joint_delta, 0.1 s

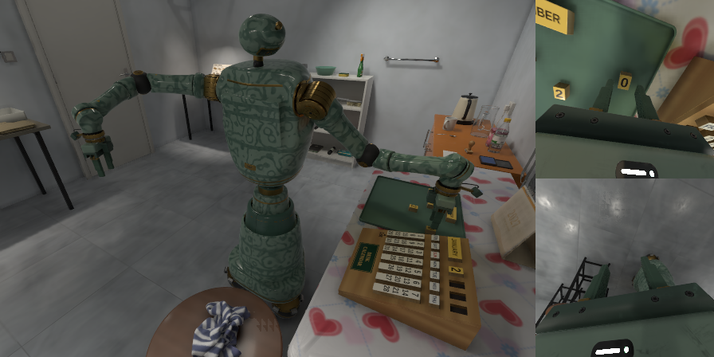R joints 110 58 -116 82 -107 88 -130, 531 -413 924, 0 0 -100, -81 -58 0, 55. L joints -28 26 85 86 88 -132 74, -14 681 805, 0 0 -100, 99 15 0, 38. Torso joints 302. Base. Camera 899 615 1369, -72 -50 -48, -57 82 -1

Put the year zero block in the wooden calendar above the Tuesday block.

L504498498498491507493500
